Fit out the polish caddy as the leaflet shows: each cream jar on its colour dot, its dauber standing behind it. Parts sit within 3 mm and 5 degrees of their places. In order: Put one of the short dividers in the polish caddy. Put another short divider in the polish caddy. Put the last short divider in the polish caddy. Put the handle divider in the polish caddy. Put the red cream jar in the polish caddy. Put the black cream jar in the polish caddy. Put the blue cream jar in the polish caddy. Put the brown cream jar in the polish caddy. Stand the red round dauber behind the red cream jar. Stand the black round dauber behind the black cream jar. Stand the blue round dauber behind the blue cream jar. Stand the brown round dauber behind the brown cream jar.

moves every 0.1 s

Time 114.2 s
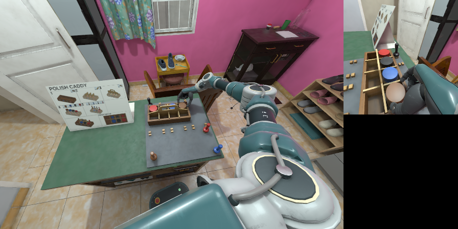C555 R522649379472586457414498550037t515511624i514582625m506544570r490541560l478540555e579577318 E478555

R503489506m500499505r500499505
R504488505501499499500r500499505l501500504
R508487494507499496500r500500502l500500502
R513488480512500493500r500500501
R517488471515500492500
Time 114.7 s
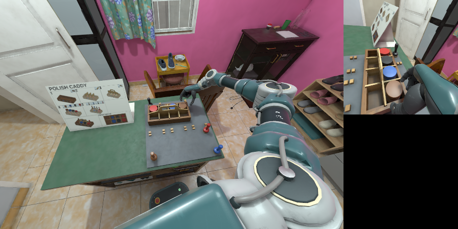C555 R527644376479592467413498550037t515511624i514582625m506543574r490540566l478539559e587571314 E478555

R517488470516499491500
R515490471516499491500
R514492472516499491500
R516495471516499491500
R517496470516499491500
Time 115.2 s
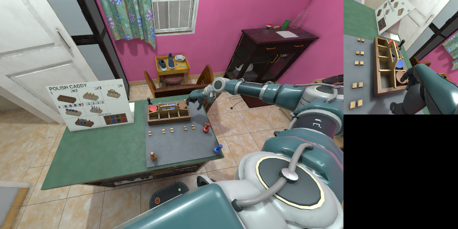C555 R537640363496600497412498548037t515511624i515582625m506543574r490540566l478539559e607560298 E478555

R517498470516499491500
R517499470516499491500
R516500472515499491500
R514500473514499492500
R514500474514499492500
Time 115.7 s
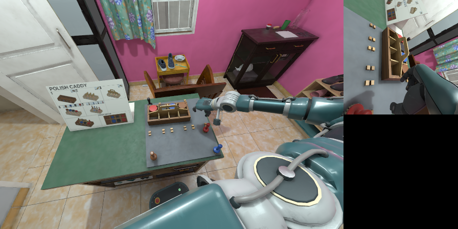C555 R546640349511596525411498546037t515511624i515582625m506543574r490540566l478539559e616553282 E478555

R514500475514499492500
R514501475514499492500
R515501475514499492500
R515501475514499492500
R512501479512499493500
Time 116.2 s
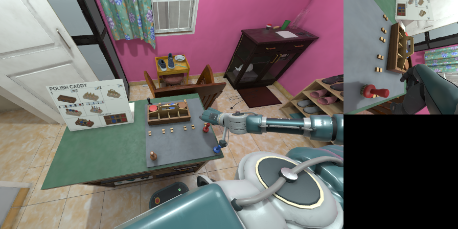C555 R555640337524584549411500545037t515511624i515582625m506543574r490540566l478539559e621549270 E478555

R508500484509499495500e506506479
R504500492505500497500
hold
hold
R499500500
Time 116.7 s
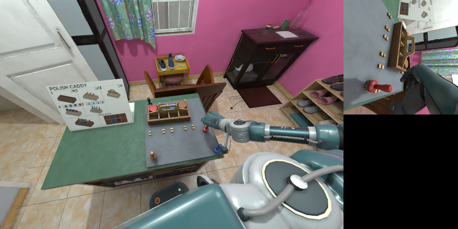C555 R557640335527580554410500545037t515511624i515582625m506543574r490540566l478539559e622551264 E478555

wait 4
R499500500
R499500501
hold
hold
R499500499t500501500i501499500
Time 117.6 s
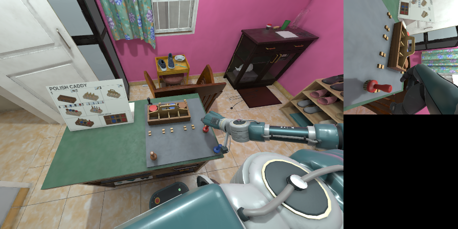C555 R557640335527580554410500545037t515511624i515582625m506543574r490540566l478539559e622551265 E478555

R499506499t500505500i501495500
R499512500i500495500
R499516500t500505500i500495500e497502515
R499517499t500504500i500495500e496501517
R499513499t500504500e497502513
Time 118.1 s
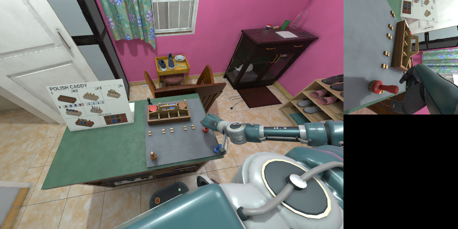C555 R557647335527580554410500545028t515517624i515576625m506543574r490540566l478539559e620552271 E478555

R499508499t500504500e498501508
Rt500503500i500496500
Rt500501500i499500500
Rt500503500i500497500
Rt499500500i500501500
Rt499502500i500498500
